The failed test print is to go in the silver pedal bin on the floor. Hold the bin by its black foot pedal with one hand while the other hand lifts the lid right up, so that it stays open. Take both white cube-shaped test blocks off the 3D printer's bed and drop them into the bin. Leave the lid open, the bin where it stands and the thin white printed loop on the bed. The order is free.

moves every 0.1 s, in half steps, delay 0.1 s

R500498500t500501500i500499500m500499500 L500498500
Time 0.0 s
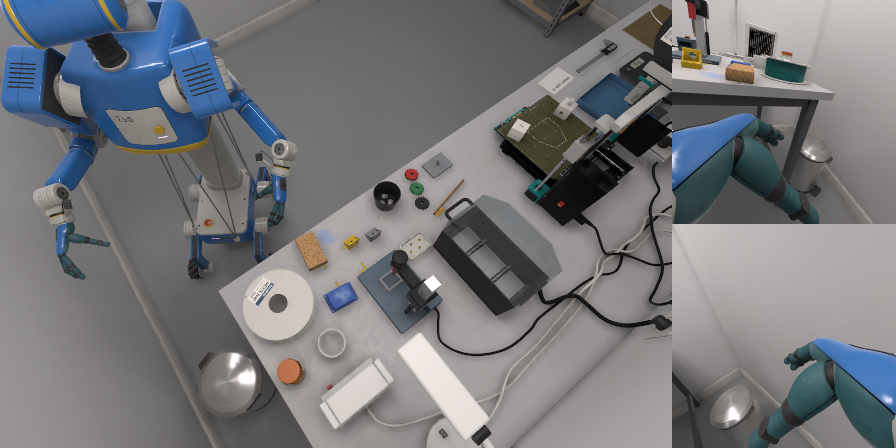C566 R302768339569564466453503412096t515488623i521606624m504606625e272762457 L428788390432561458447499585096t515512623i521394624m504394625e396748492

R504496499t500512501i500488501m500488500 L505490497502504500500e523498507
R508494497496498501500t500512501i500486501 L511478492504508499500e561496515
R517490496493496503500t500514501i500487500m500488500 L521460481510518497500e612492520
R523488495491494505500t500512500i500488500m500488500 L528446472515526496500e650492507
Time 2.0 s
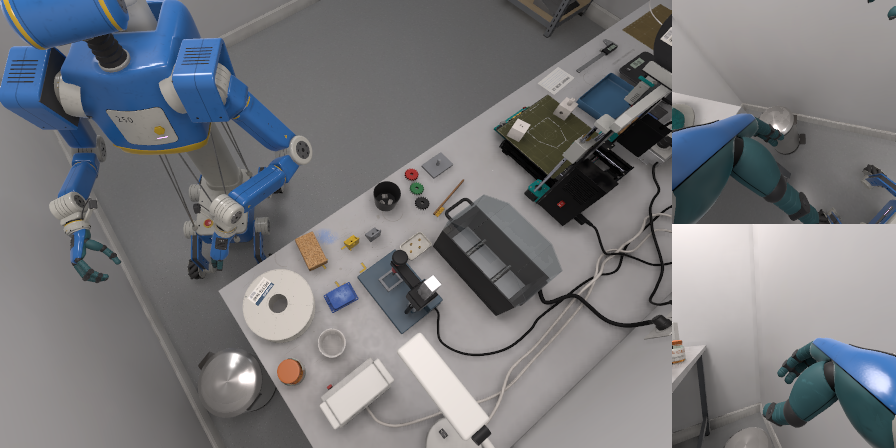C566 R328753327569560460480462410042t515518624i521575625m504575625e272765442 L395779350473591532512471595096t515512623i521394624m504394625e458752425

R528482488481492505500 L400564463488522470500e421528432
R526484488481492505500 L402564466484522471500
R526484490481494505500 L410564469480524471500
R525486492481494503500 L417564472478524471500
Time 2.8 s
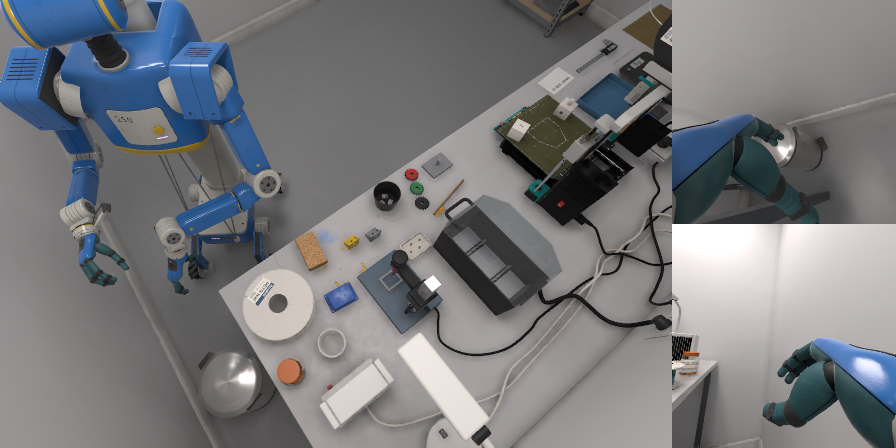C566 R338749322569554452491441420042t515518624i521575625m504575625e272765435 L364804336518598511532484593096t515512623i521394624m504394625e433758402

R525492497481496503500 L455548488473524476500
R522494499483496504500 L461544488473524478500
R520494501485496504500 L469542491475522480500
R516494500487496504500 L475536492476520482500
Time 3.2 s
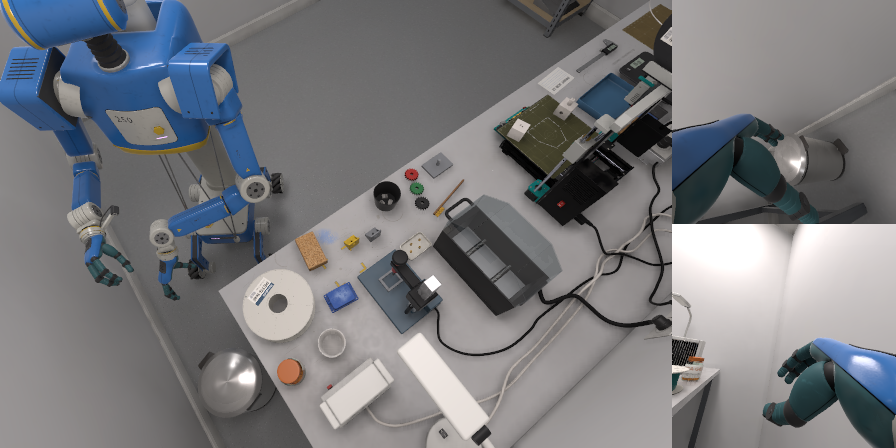C566 R342747321569550448495432427042t515518624i521575625m504575625e272765433 L356814333534593490544493589096t515512623i521394624m504394625e425759399

R512496500490498503500 L484526496480516485500
R510498501 L490516499485510490500
R508498503496500501500 L496506499493506495500
hold
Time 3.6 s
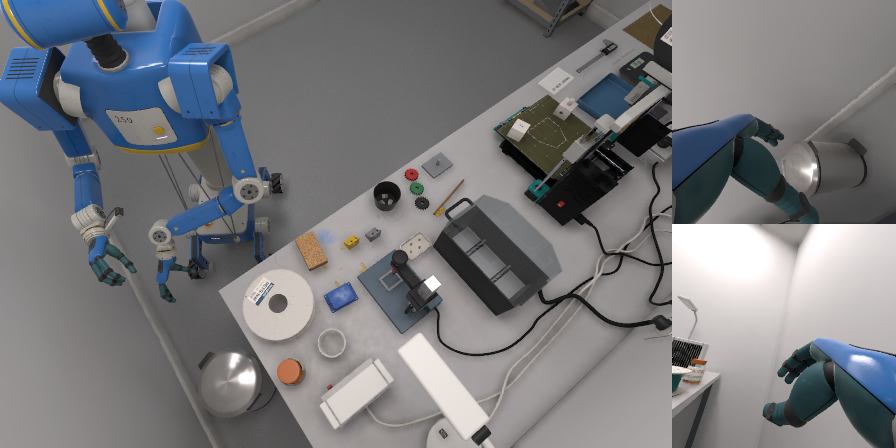C566 R344747321569548446497427431042t515518624i521575625m504575625e271765431 L353819331541588476552499585096t515512623i521394624m504394625e421759399

L500498500
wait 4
R502494502 L502496502
L504494503
R502494502
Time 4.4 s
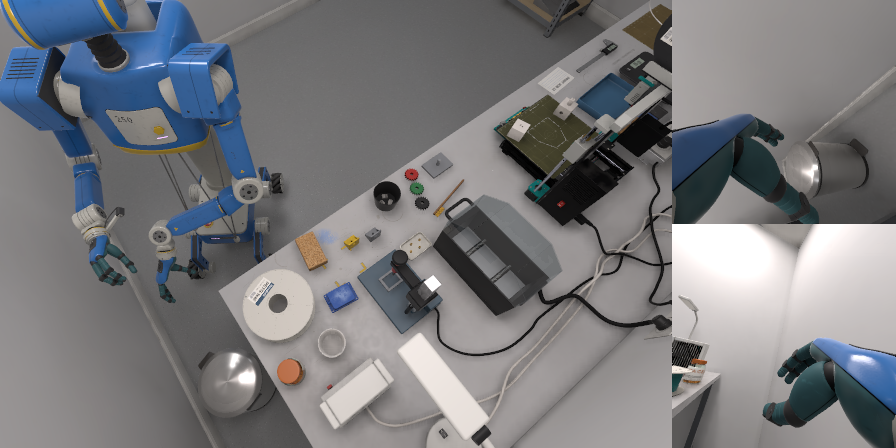C566 R345747321569548446498427432042t515518624i521575625m504575625e271765431 L353819331541588475553499585096t515512623i521394624m504394625e421759399

hold
R502496502
L500498502
B501500500
B509497501
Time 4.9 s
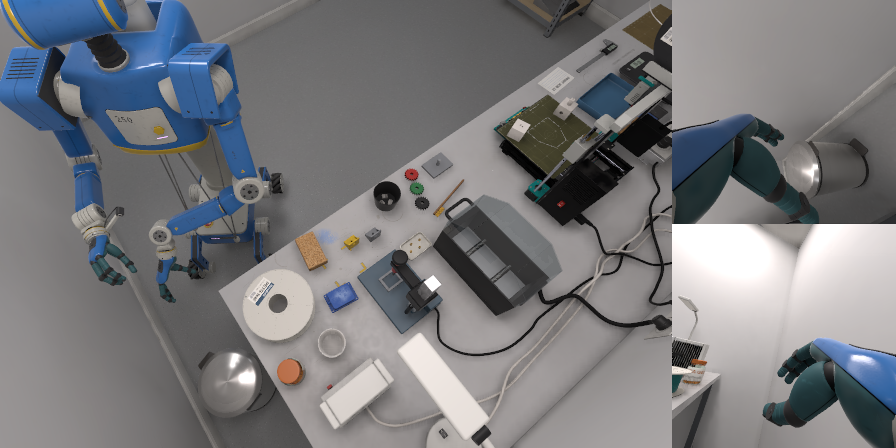C566 R345747321569548446498427432042t515518624i521575625m504575625e272765431 L353818331541588475553499585096t515512623i521394624m504394625e421759399

B523493502
B539489502
B550486503
B556484504
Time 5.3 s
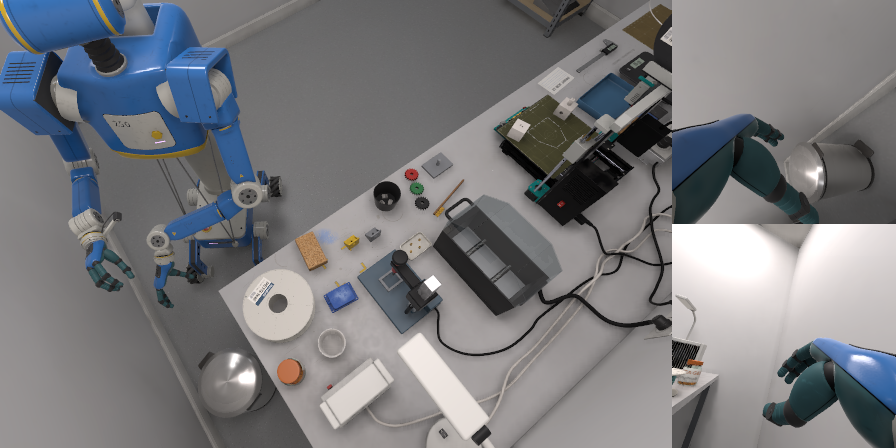C566 R344746314569548446498427432042t515518624i521575625m504575625e270765423 L352818324541588475553500585096t515512623i521394624m504394625e419759391

B556483504
B549485503
L501494504498500500500 B539489502
B524494501
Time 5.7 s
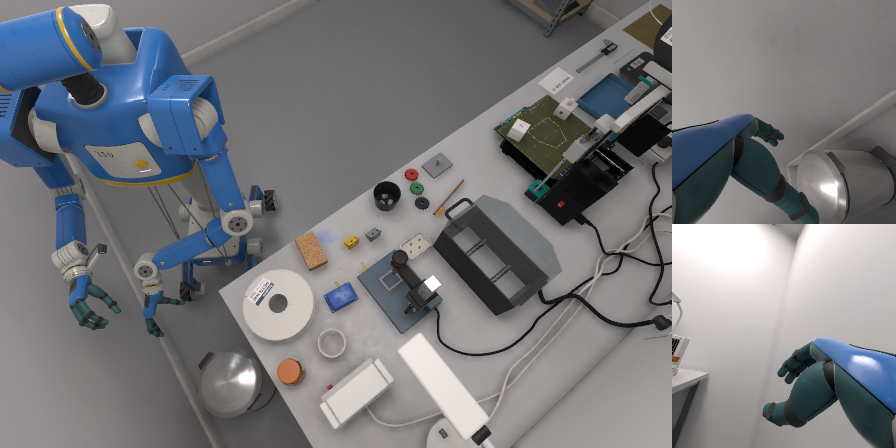C566 R339747289570548447498427431042t515518624i521575625m504575625e264765399 L347819300541588476552499586096t515512623i521394624m504394625e414759369

hold
hold
hold
hold
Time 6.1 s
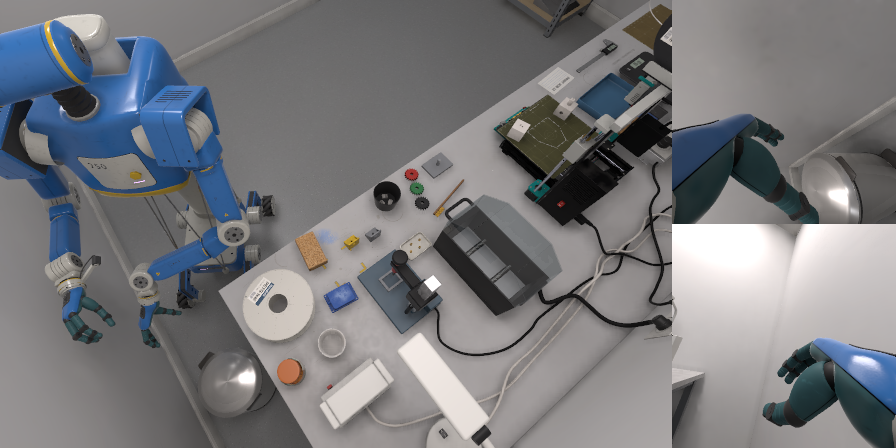C566 R338747284570548447499427432042t515518624i521575625m504575625e263765393 L346819294541588476552500586096t515512623i521394624m504394625e413759363

L498500498
hold
hold
hold
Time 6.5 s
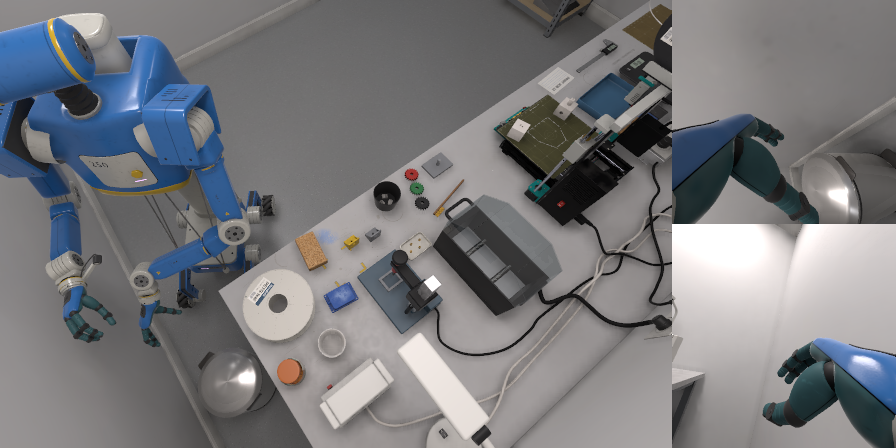C566 R338747284570548447499427432042t515518624i521575625m504575625e263765393 L346819294541588475552500586096t515512623i521394624m504394625e413759363

hold
hold
hold
R502500502 L500500502
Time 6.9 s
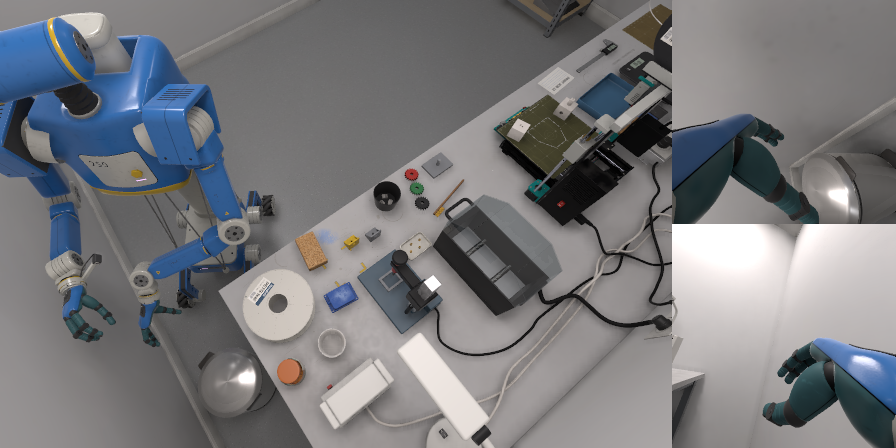C566 R338747284570548447499427432042t515518624i521575625m504575625e263765393 L346818294541588475552500586096t515512623i521394624m504394625e413759363

R502508502e500512498 L500508502e500512500
R502520502e500524498 L500520502e500524500
R500532502e500536498 L502532500e500536500
R500538500e500542500 L502540500e500542500
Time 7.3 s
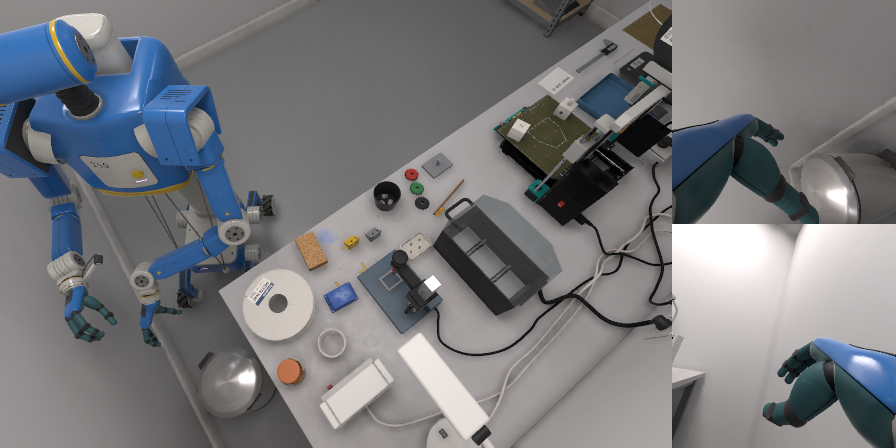C566 R338749284570548447499427432042t515518624i521575625m504575625e263767393 L346820295541588475552500586096t515512623i521394624m504394625e413761363

R500548502e498546500 L502548500e500546500
R502556502e498548502 L500556502e498548502
R502552502e498546502 L500552502e498548500
R502546502e500546500 L500546502e498546500
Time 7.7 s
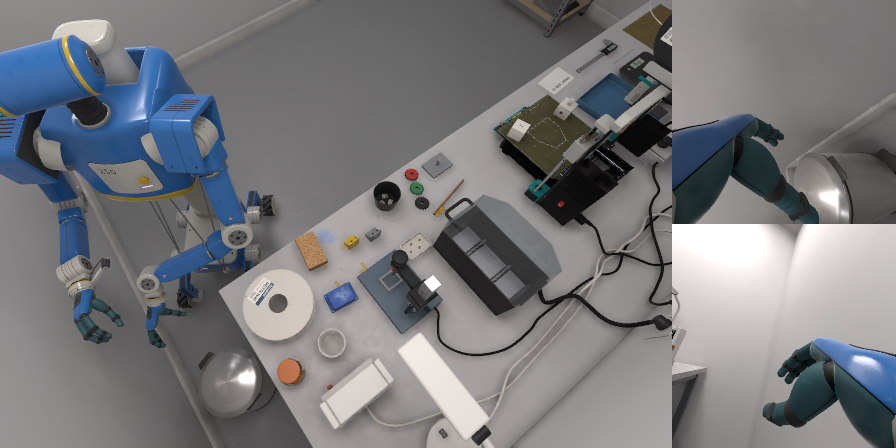C566 R338758284570548447499427432042t515518624i521575625m504575625e263775394 L346830294541588475552500586096t515512623i521394624m504394625e413770363

R500542502e500546498 L502542500e500546500
R500544502e500546498 L502544500e500546500
R500542500e500546498 L502542502e500546500
R502544500e500546498 L500542502e500546500
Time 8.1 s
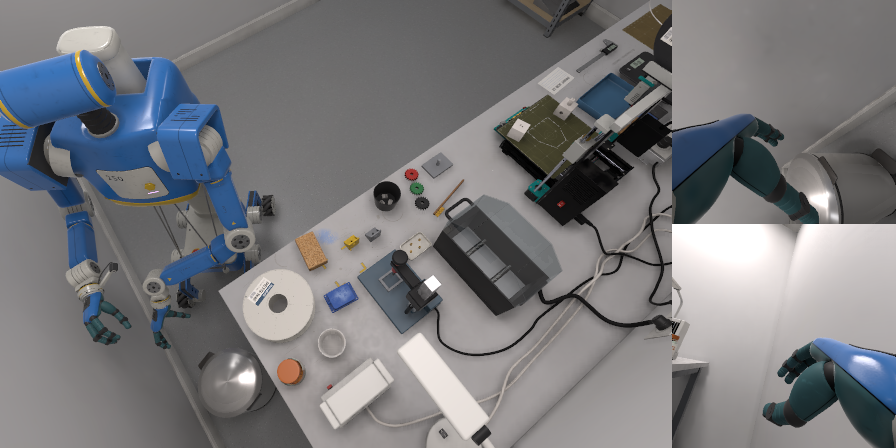C566 R338768284570548447499427432042t515518624i521575625m504575625e263784394 L346840295541588475552500586096t515512623i521394624m504394625e412779364

R502542502e500546498 L500542500e500546498
R502544502e500546500 L500544500e500546500
R500542502e500546500 L500542500e500546500
R500546502e500546500 L502544502e500546500
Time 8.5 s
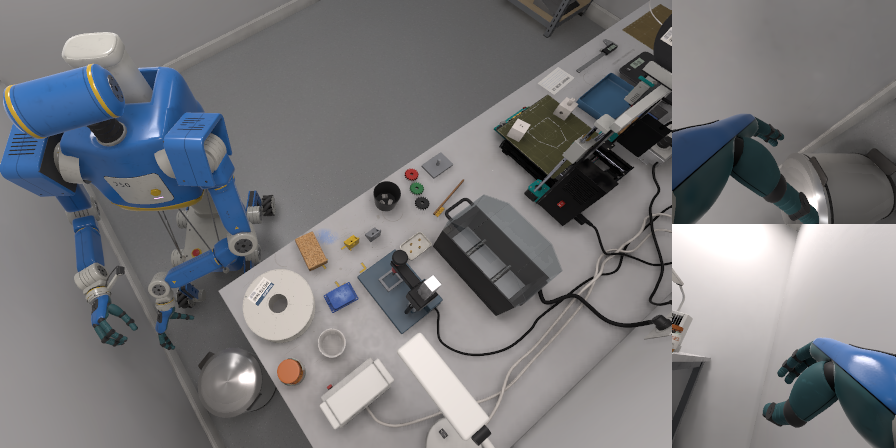C566 R338777284570548447499427432042t515518624i521575625m504575625e263793394 L346848294541588475552500586096t515512623i521394624m504394625e412788364

R502542502e500546498 L502542502e500546500
R502542502e500546498 L502542502e500546498
R502540500e500548498 L500542500e500546500
R500542500e500548498 L500544500e500546498
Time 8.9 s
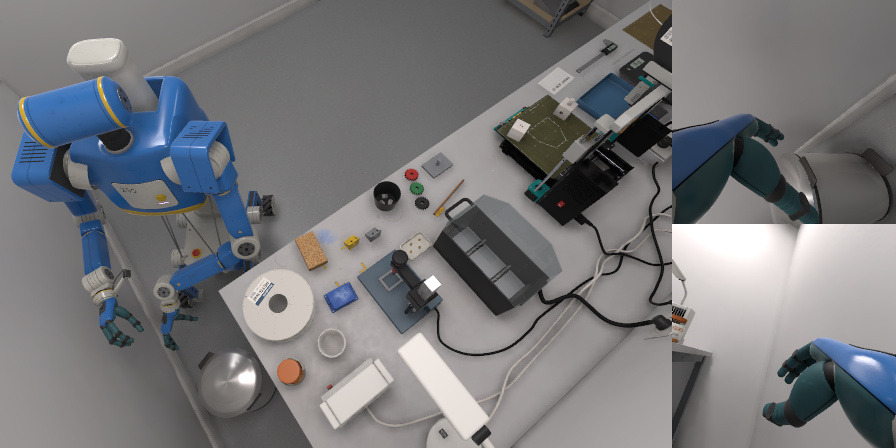C566 R338786284570548447499427432042t515518624i521575625m504575625e263802394 L346857295541588475552500586096t515512623i521394624m504394625e413796364

R500546502e500548500 L500546500e498548500
R500546502e500548500 L500544502e500548500
R502546502e500548500 L500546502e500548500
R502542500e500548498 L500544502e500546500
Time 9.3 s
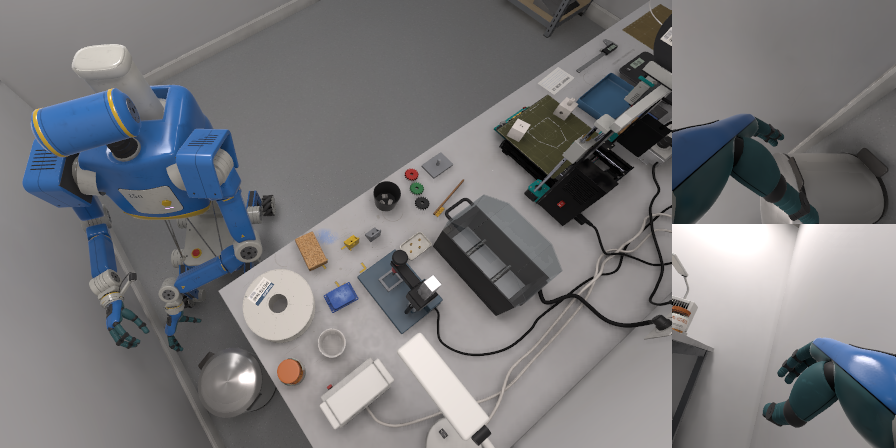C566 R338795284570548447499427432042t515518624i521575625m504575625e263811394 L346866295541588475552500586096t515512623i521394624m504394625e412806364

R502544502e500546498 L502544500e500546500
R500544502e500546500 L500542500e500546500
R500540502e500546498 L500540500e502546498
R500530500e503548496 L500532500e503546496
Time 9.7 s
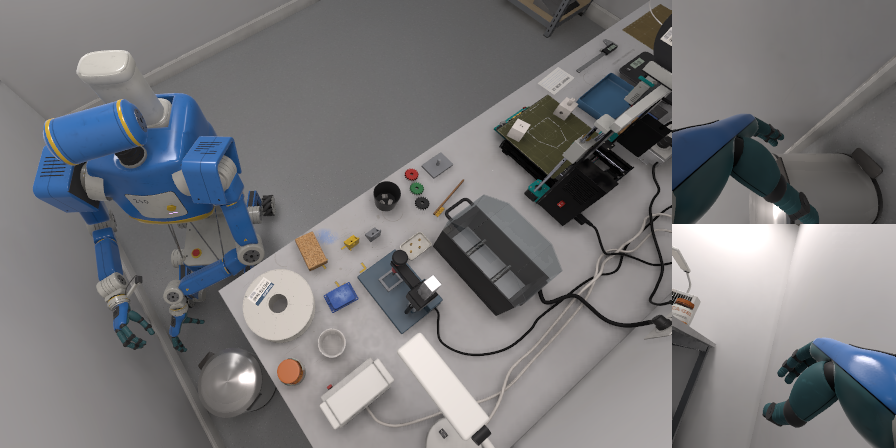C566 R338804284570548447499427432042t515518624i521575625m504575625e263820394 L346875295541588475552500586096t515512623i521394624m504394625e412815364

R502518500e503534496 L502518500e504532499
R502508502e502518498 L502508502e502516500
hold
L500500502
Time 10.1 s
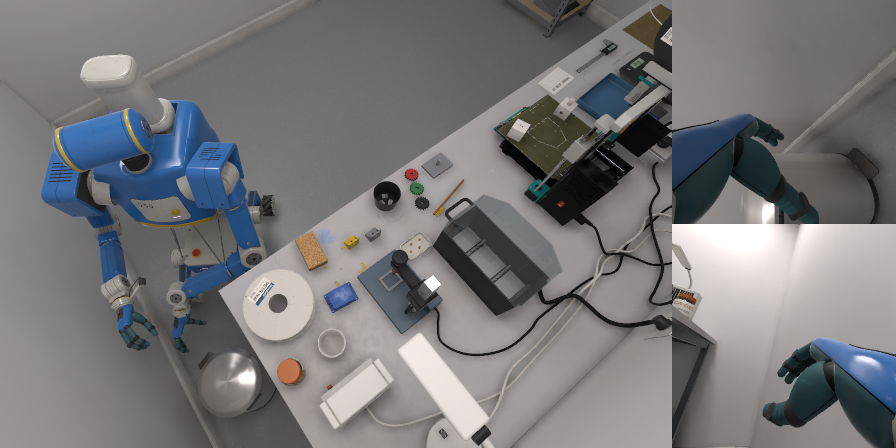C566 R338808284570548447499427432042t515518624i521575625m504575625e263827393 L346880294541588475552500586096t515512623i521394624m504394625e413821363

hold
hold
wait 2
R500504500e498508498 L500504500e500508500
R500514500e498518498 L500514500e500518500
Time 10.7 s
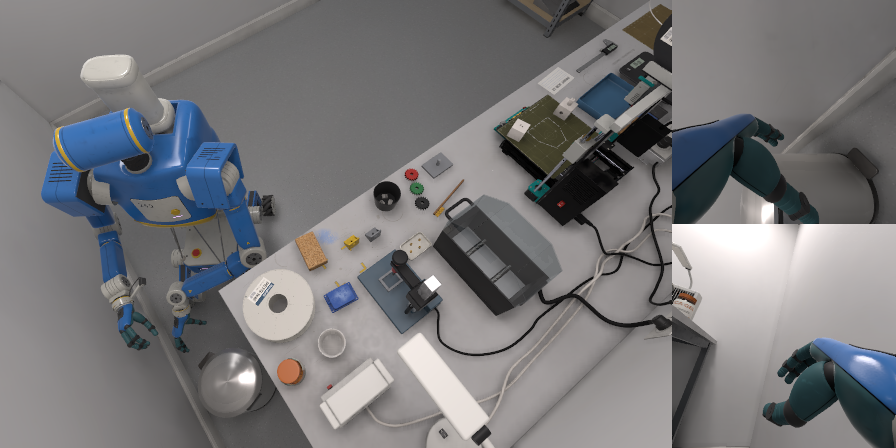C566 R338809284570548447499427432042t515518624i521575625m504575625e263827393 L346880295541588475552500586096t515512623i521394624m504394625e413821363

R500526502e500530500 L502526500e500528500
R502536502e500538500 L502536502e500538500
R502544502e500544500 L502546502e500544500
R502554500e498548500 L500554502e498548502
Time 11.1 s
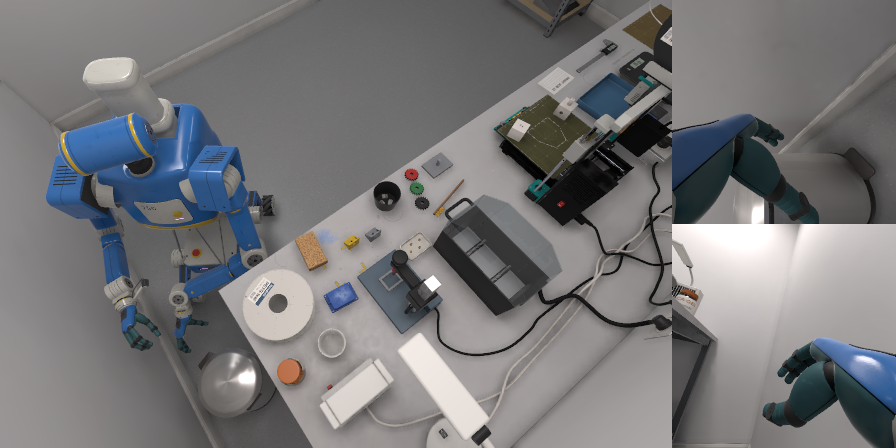C566 R338815284570548447499427432042t515518624i521575625m504575625e263831393 L346886295541588475552500586096t515512623i521394624m504394625e413826363

R500556500e498548502 L500556500e496548501
R500550502e500546502 L500550500e498548502
R500544502e500546500 L500544500e500546500
R500544502e500546500 L500544500e500546500
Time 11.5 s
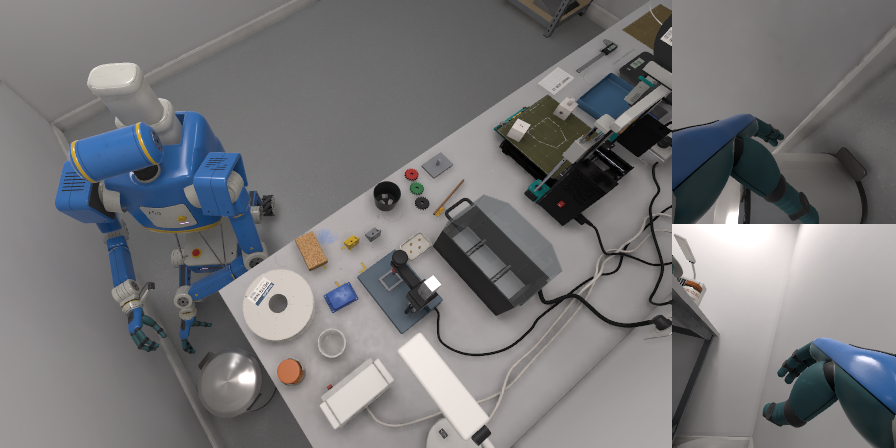C566 R338825284570548447499427432042t515518624i521575625m504575625e263840394 L346897295541588475552500586096t515512623i521394624m504394625e412835364

R500546500e500546498 L500546500e500546500
R502544500e500546498 L500542500e500546500
R502544500e500546498 L500544502e500546500
R502542502e500546500 L500542502e500546500
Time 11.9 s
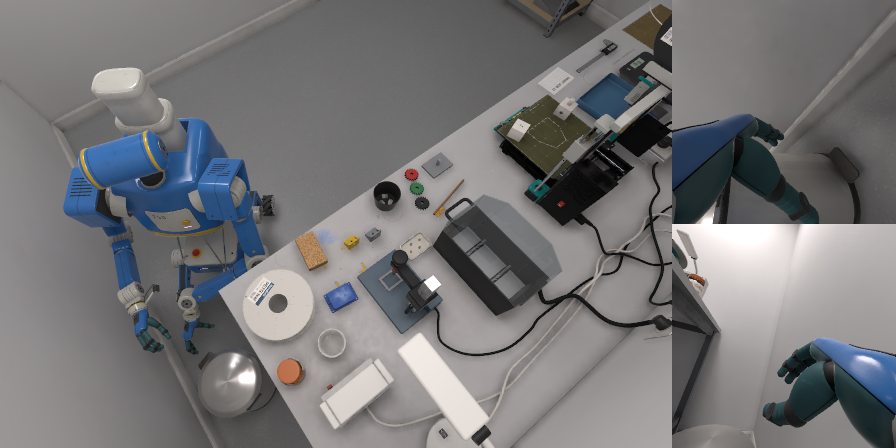C566 R338834284570548447499427432042t515518624i521575625m504575625e263849394 L346906295541588475552500586096t515512623i521394624m504394625e412844364

R500542502e500546500 L502542500e500546500
R500542502e500546500 L500542500e500546500
R500542500e500546498 L500542500e500546500
R500542500e500546498 L500542500e500546498
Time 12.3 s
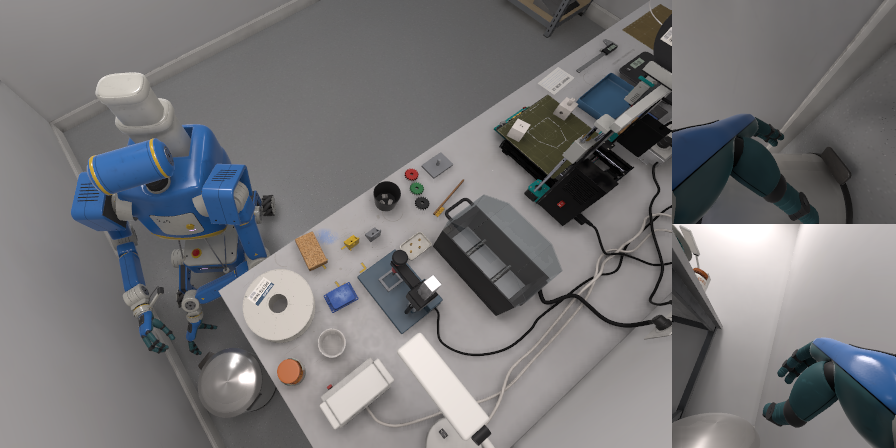C566 R338843284570548447499427432042t515518624i521575625m504575625e263858394 L346915295541588475552500586096t515512623i521394624m504394625e412853364

R500542500e500546498 L500542500e500546498
R502544502e500546500 L502544500e500546500
R502544502e500546500 L500546502e500546500
R502544502e500546500 L500544500e500546500
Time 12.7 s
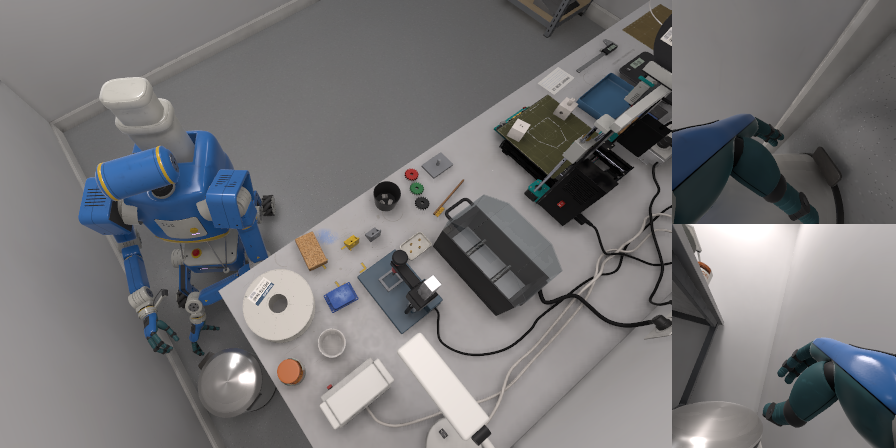C566 R338852284570548447499427432042t515518624i521575625m504575625e263867394 L346923295541588475552500586096t515512623i521394624m504394625e412861363

R500544500e500546500 L500544500e500546500
R500540500e500546498 L500540500e500546500
R500542500e500546498 L500542502e500546500
R500542502e500546500 L500542500e500546500
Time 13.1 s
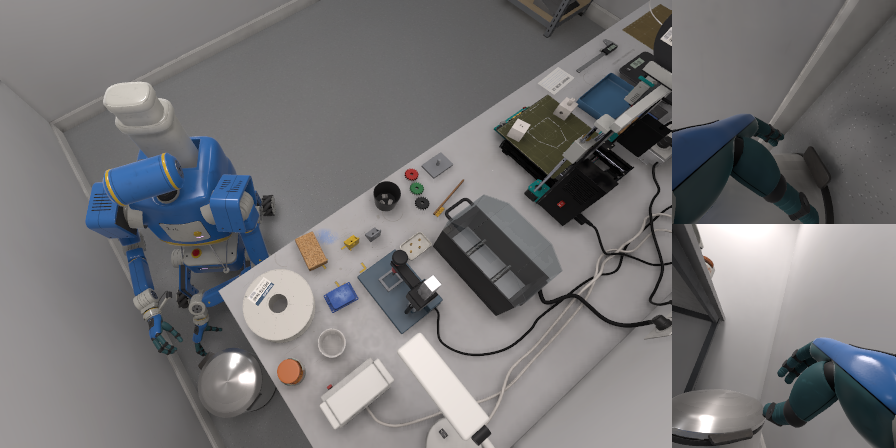C566 R338860284570548447499427432042t515518624i521575625m504575625e263876394 L346932295541588475552500586096t515512623i521394624m504394625e412870364

R500544502e500546500 L502544500e500546500
R500536502e500546498 L502538500e502546498
R500528500e503544496 L500528500e504542499
R502516500e503532496 L500516500e502528498
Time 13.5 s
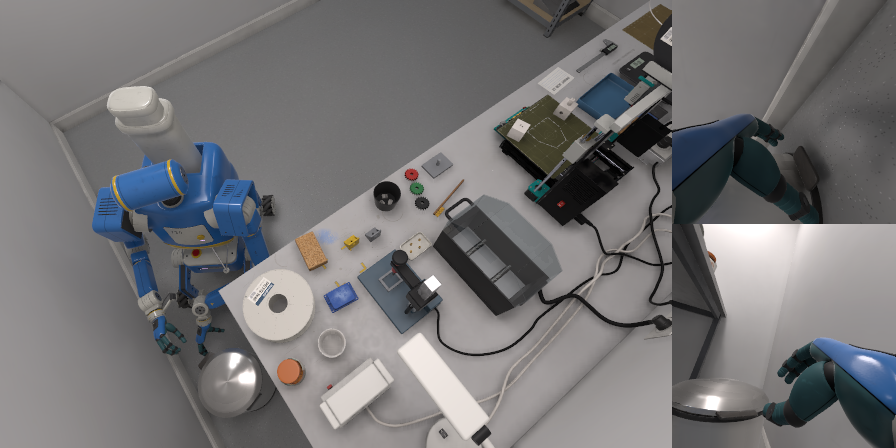C566 R338869284570548447499427432042t515518624i521575625m504575625e263885394 L346940295541588475552500586096t515512623i521394624m504394625e413879364

R502506500e502514498 L500506500
hold
hold
hold
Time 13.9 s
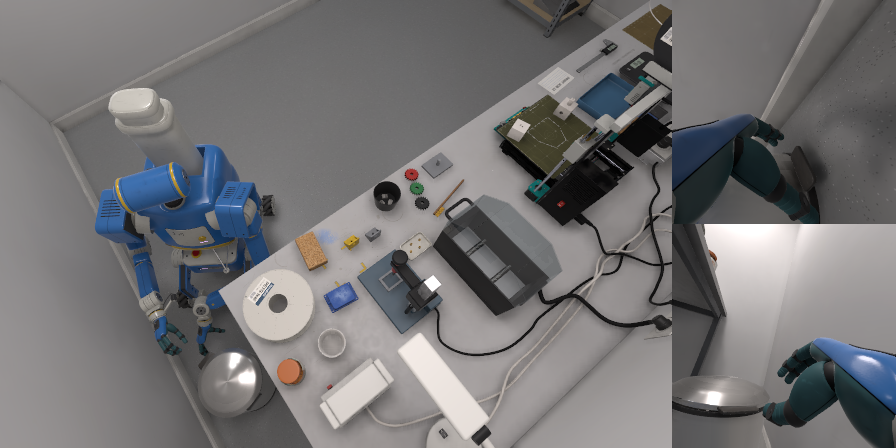C566 R338870284570548447499427432042t515518624i521575625m504575625e263889393 L346942295541588475552500586096t515512623i521394624m504394625e413883363

hold
R507512495492498503500 L504510484497502495500
R518526488483496506500 L509524465493502491500
R534544477473492508500 L516542442492504487500
R547554470467488507500 L518552430492506487500
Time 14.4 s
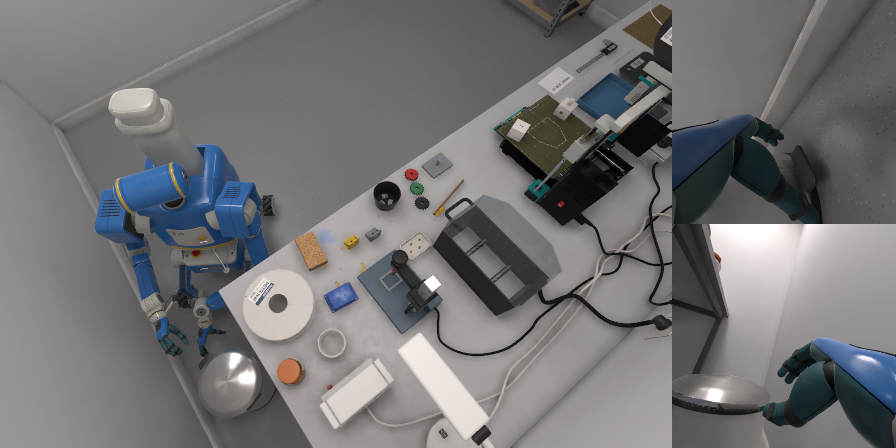C566 R339873283569547445501424435042t515518624i521575625m504575625e262888392 L347944292544586473552500585096t515512623i521394624m504394625e412882362

R552550461467486507500 L520554430492508489500
R554536459473486508500 L519548440493508493500
R550516461483492506500 L518542460496506497500
R545506468492496503500 L514538474498504500500
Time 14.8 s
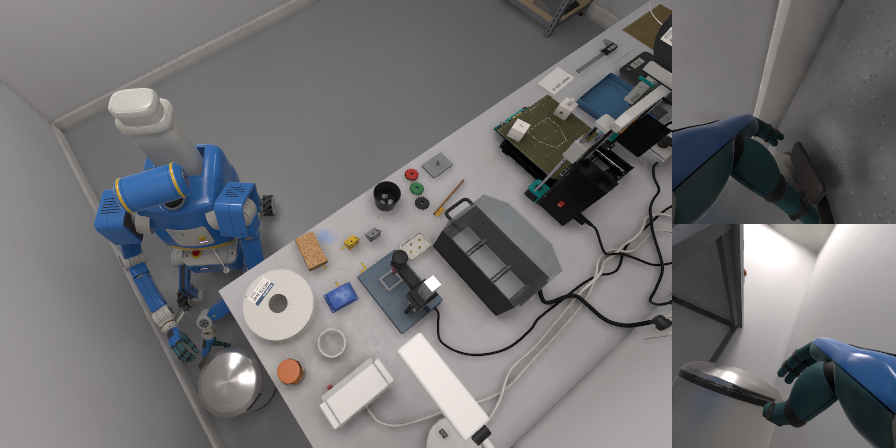C566 R349882276572539442509412453042t515518624i521575625m504575625e260885378 L351954279549581467556500583096t515512623i521394624m504394625e405880357

R538498471 L514538486500502500500
R536498475 L512534490
R525498483 L509520493
L502506498
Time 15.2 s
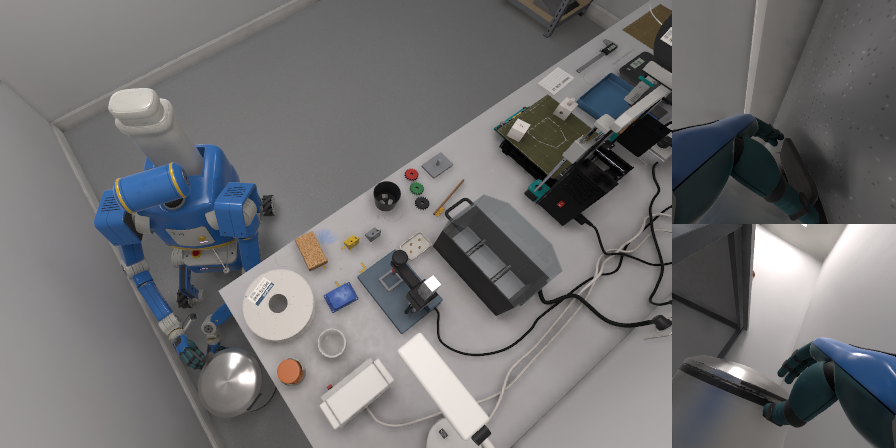C566 R357883270573537442511411456042t515518624i521575625m504575625e266885370 L354962275549580466557500582096t515512623i521394624m504394625e400879355

hold
Lt500495501i500505501m500505500
hold
Lt500501500i500507501m500505500
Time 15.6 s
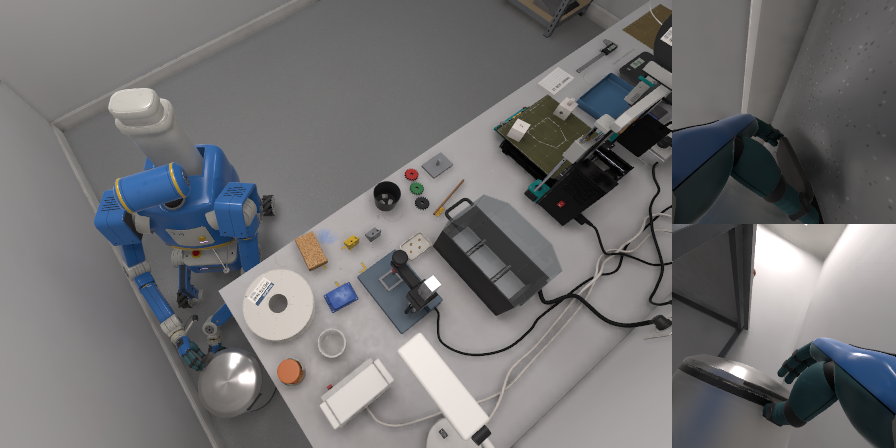C566 R358883269573537442511411456042t515518624i521575625m504575625e267885369 L354963274549581466557500582096t515511623i521396625m504395625e400879355

Li500505500m500505500
Li500503500m500505500
Li500499500m500505500
Lm500505500
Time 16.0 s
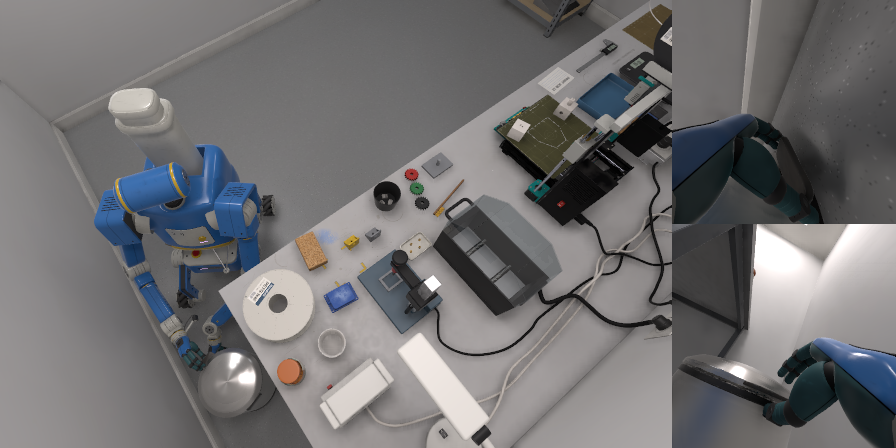C566 R358883269572537442511411456042t515518624i521575625m504575625e267885369 L354963274549581466557500582095t515512623i521402625m504403625e400879355

Lt500490502i500505500m500501500
Lt500482504i500511501m500504500
Lt500475504i500515501m500507500
Lt501476503i499515501m500509500
hold
Lt501477503i499515502
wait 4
